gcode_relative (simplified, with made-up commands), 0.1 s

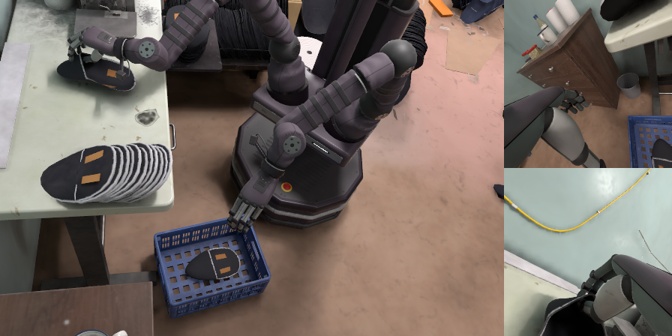R 672 -576 820, 26 -63 -73, 28 -67 69, 0, tips 16 35 140, 22 46 142, 5 44 141, -13 42 136, -28 45 121. L 671 88 693, 0 0 -100, -100 0 0, 114, tips 15 24 137, 21 -109 141, 4 -109 141, -13 -110 136, -28 -111 118. Camera 1282 322 1739, -56 -23 -80, -58 80 17

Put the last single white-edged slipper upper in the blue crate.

T1 G91 G1 X5.4 Y8.5 Z10.2
